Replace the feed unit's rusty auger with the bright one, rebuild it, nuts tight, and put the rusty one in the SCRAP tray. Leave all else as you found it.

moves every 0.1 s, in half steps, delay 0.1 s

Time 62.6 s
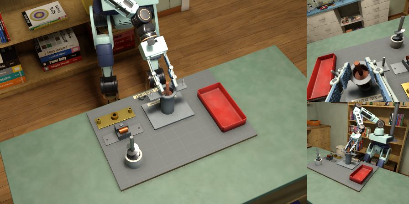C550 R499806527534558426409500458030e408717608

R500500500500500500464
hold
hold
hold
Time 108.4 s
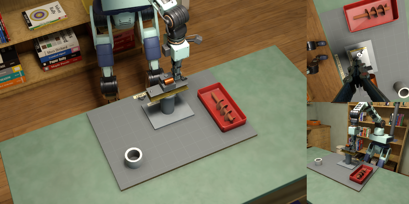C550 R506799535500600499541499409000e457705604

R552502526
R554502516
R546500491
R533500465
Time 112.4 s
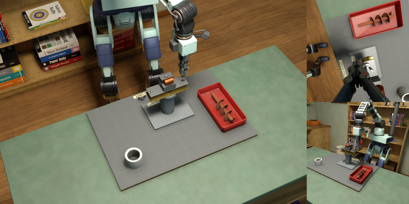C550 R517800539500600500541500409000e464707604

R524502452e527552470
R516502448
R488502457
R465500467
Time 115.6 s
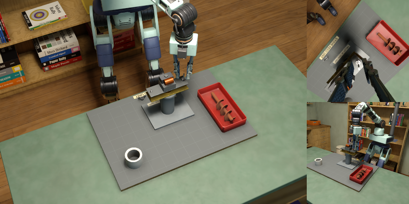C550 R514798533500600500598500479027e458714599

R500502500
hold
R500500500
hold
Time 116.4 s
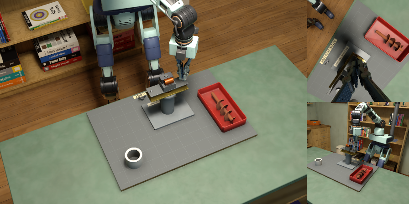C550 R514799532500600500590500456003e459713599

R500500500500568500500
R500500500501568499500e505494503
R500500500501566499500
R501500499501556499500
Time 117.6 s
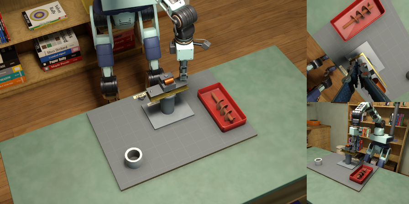C550 R514799533500600501499501400003e465710602

R501498499499522499500
R500498497500518500500
R500498497500516500500
R500498497499516499500
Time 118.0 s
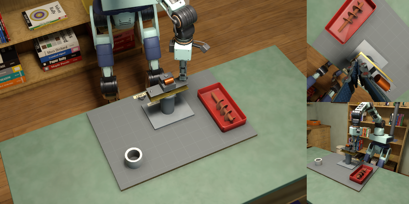C550 R514799533500600500484500401003e466709603

R501498499499518499500
R501498499500518500500
R500498497500516500500
R500498497500516500500
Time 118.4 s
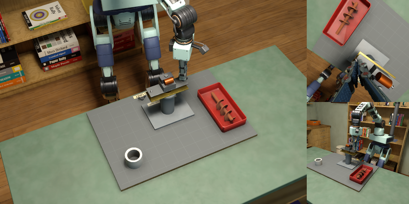C550 R514799533500600500473500404003e466709603

R500498497499518499500
R500498497499518499500
R500498497500518500500
R500498497500518500500
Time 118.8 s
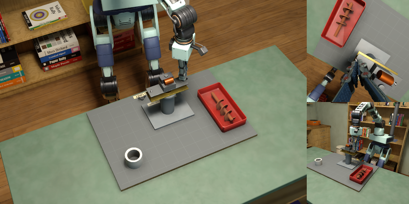C550 R514799533500600500463500407003e467709604

R500500500500496500500
hold
hold
hold
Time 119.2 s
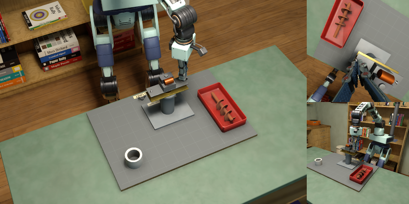C550 R514799533500600501463500407003e467708604

hold
R500500500500496500513
hold
hold
hold
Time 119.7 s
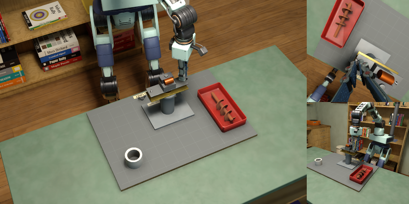C550 R514799533500600500464500407019e467708604

R500494500500500500500
R500478500
R492466509500490500500
R475466535500464500500
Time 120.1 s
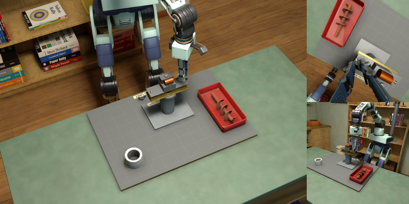C550 R513795533500600500467500406019e466706605

R456478558500442500508
R441498572499428499500
R431522564500430500500e431454537
R424544536500444500500e438482515
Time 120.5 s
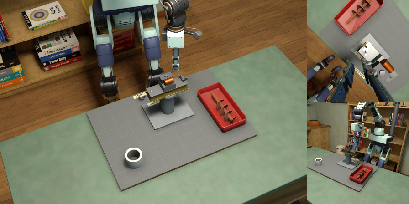C550 R503794546500600499508499400027e454694614

R422560508500462500500e449502497
R424570490501478501500e460518482
R426572480501486501500
R428572476501488501500
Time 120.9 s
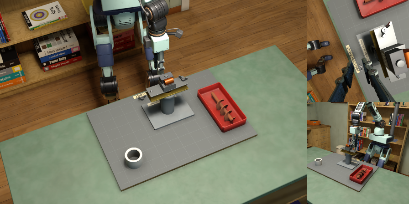C550 R484809546500600500535500406027e444697611

R432572478500488500500
R443578481500490500500
R458578486500494500500
R481564493
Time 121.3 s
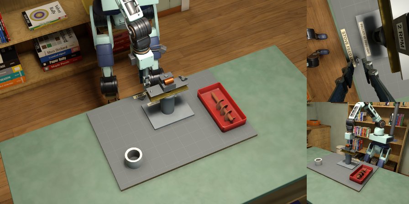C550 R473824543500600501542501409027e438705605

R494544500e497522484
R501520501e499510493
Re500502500
R503498500
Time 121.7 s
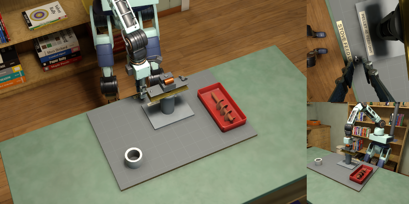C550 R471832542500600500542500409027e438708603

hold
hold
R500514500
R499528501
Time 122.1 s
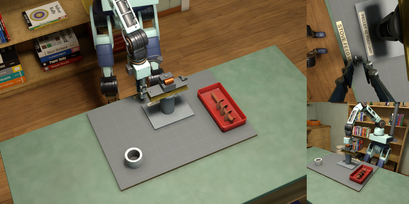C550 R472833542500600500542500409027e438709602

R499532501500502500500
R499526501
R500514500
hold
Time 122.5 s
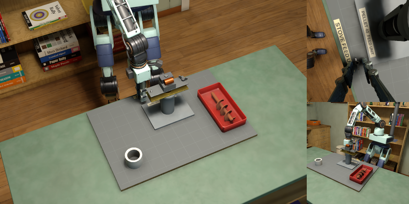C550 R472838542500600500541500409027e439711601

hold
R500500500500500500473
hold
hold
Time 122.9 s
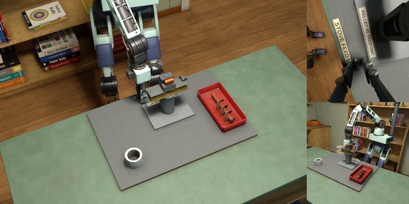C550 R472838542500600500541500409020e439711601

hold
hold
hold
hold
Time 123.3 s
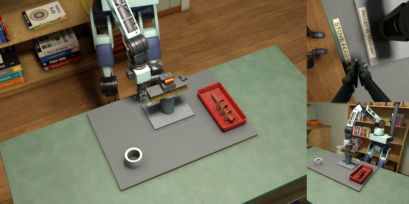C550 R472838542500600500541500409003e439711601

hold
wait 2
R500468500
R501436499500496500500
R502412496500490500500e488462529
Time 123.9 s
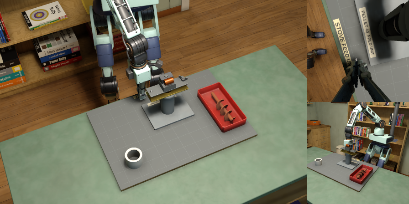C550 R472833542500600500542500409003e439707603

R502406490500486500500e487466528
R502402487500484500500e491468526
R505404488501482501500e496472522
R506406486501480501500
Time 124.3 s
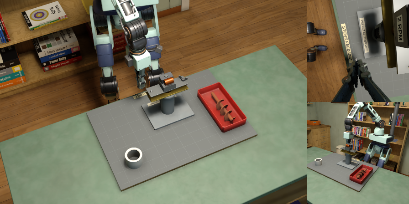C550 R472813540500600499551499414003e437700609

R507406481500482500500
R512420462500484500500
R517434441500486500500
R524466422
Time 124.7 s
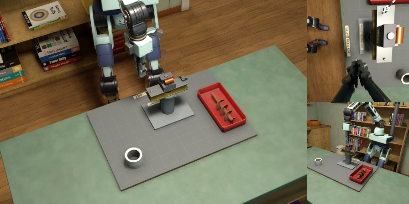C550 R474794534500600499562500422003e439700609

R526490415500498500500
R521510436
R512518462
R505512482
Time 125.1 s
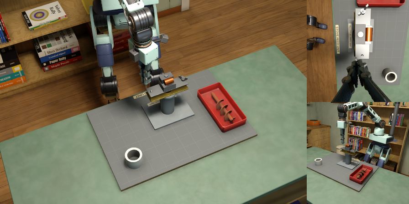C550 R479792519500600501564500423003e446712599

hold
hold
hold
R504506502
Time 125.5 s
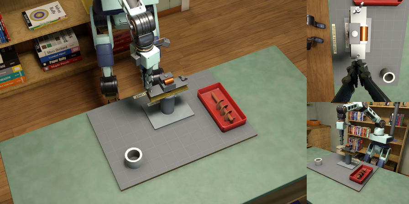C550 R479793518500600500564500423003e447713599

R512510505
R517512507e500506497
R514510506
R507514505
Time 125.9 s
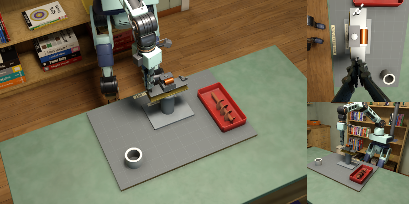C550 R482795519500600500564500423003e447713599

R503516500
R500516500
R500514500
R500508500
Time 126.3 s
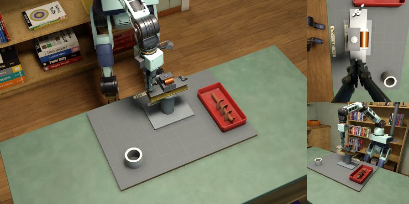C550 R482798519500600500564500423003e447714598

hold
hold
R500502500500544500500
R500502500500588500500
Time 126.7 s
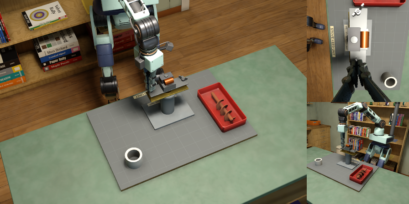C550 R482798519500600499545499411003e448714598

R500502500501606501500
R499502499503600500511e515496502
R499502499500562500500
R499502499500522500500
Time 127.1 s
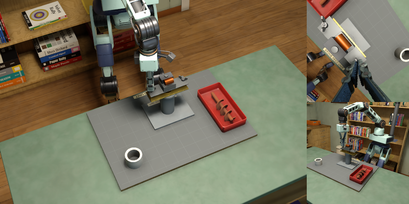C550 R482799519500600500490500400014e451712599

R501500501500504500500
R501498499
R500484500
R499474499500494500483
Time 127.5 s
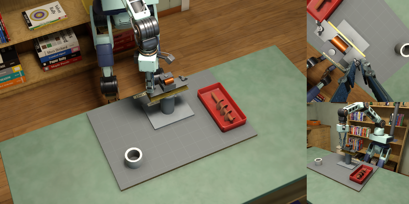C550 R482797519500600500489500401017e451712599

R496482487500474500500
R491496475500450500500
R488504465500432500500
R485504465500428500500
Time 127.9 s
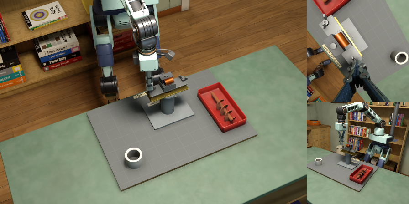C550 R480795513500600500528500404000e451717596

R491516478500454500500
R496526496
R488518516497498500500
R475506535e456452523
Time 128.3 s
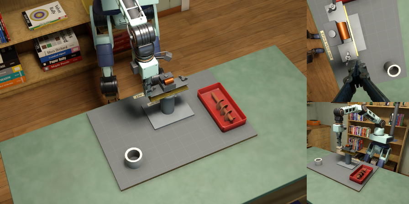C550 R479799513500600500541500409000e450719595

R475498547
R487498549
R513498545
R535500536503500500500
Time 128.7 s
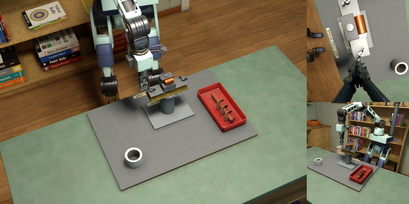C550 R477799524500600499541499409000e443708602

R551500524
R553500514
R542500490
R529500463
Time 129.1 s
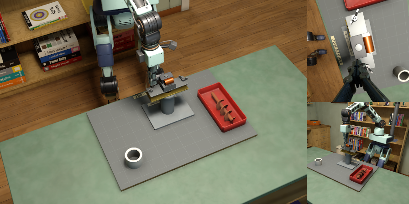C550 R487799524500600500541500409000e449709601

R524502449
R517502447
R490504456
R464500465
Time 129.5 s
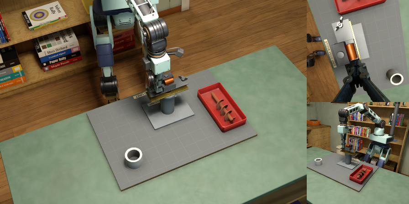C550 R488799515500600501541501409000e455720595

R450500475
R447500486
R457500512e457476512
R466500534
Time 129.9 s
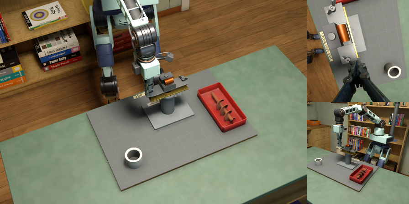C550 R479799513500600500541500409000e449720595

R475498547
R487498552
R512498546
R535500536
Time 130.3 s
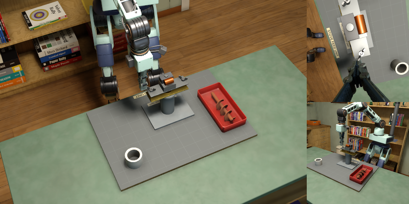C550 R477799524500600500541500409000e443709602

R551500524
R552500513
R542500487
R532502464
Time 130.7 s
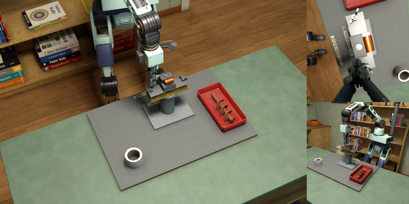C550 R486799525500600500541500409000e449709601

R524502452
R517502450
R490502456
R465502467
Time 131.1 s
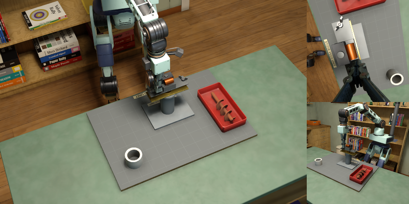C550 R489799515500600501541501409000e455720595

R450500475
R447500486
R456500510
R467500529e455458522
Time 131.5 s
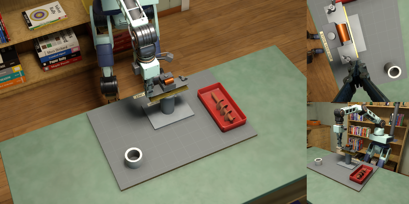C550 R479800513500600500541500409000e450719595

R480498526
hold
hold
hold
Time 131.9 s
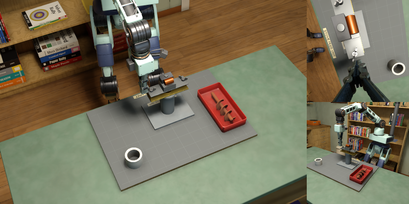C550 R476799516500600500541500409000e446715597

R496500522
R493500544
R510498544
R534500534
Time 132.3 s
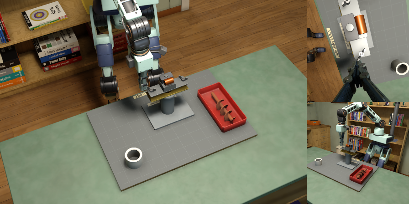C550 R476799523500600500541500409000e443709601

R551502524
R555502513
R544500490
R530500465
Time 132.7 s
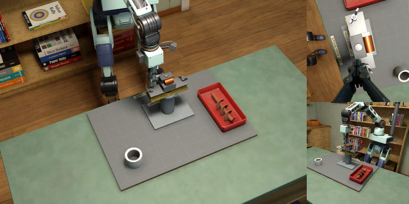C550 R486799525500600500541500409000e448709601

R524500452
R517500447
R490502456
R465502467
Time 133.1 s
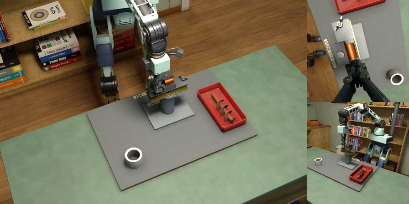C550 R488800515500600501541501409000e455720595

R452500476
R447500486
R457500509e460478512
R466500534
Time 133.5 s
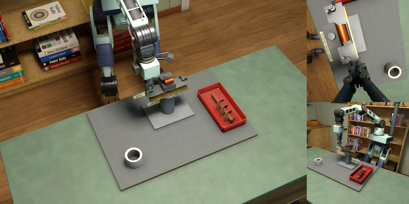C550 R478800514500600500541500409000e449720595

R475500547
R486500550
R512498543
R535500536
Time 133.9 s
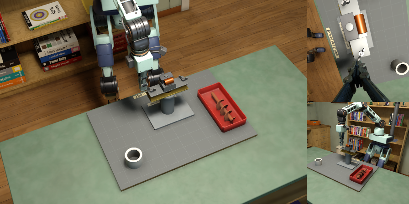C550 R476800522500600500541500409000e443709601

R551500527
R553500514
R543500488
R532500464
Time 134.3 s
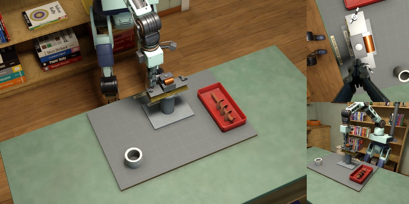C550 R486800525500600500541500409000e448709601

R524500449
R517500447
R491504457
R469500469
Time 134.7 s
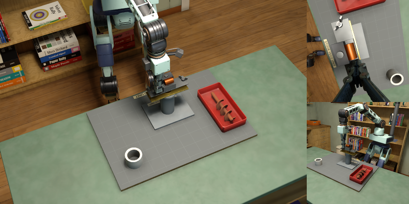C550 R489800515500600501541501409000e455720595

R473484479
R488472489499496501527
R498476504499470501500e490492504
R497488511497442500500
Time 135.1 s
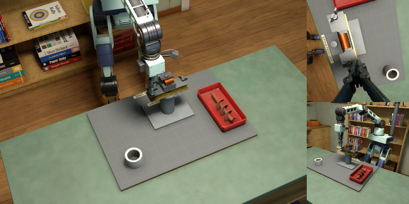C550 R485795513500600500554500416012e454721595

R492496515499424499500
R492496518500414500500
R493496519500412500500
R492496518500416500500
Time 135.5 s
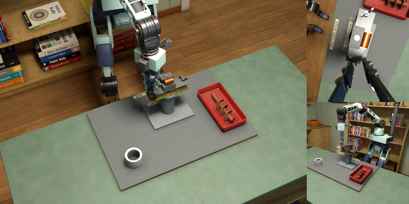C550 R483795517500600500590500457027e448716597

R492496515500432500500
R495498510500454500500e481498503
R498498504500476500500
hold
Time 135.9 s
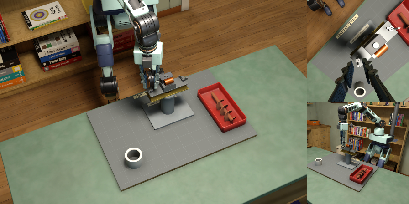C550 R482794519500600500600500493027e444715598

hold
hold
R501508501501512501500
R501516501501522501500
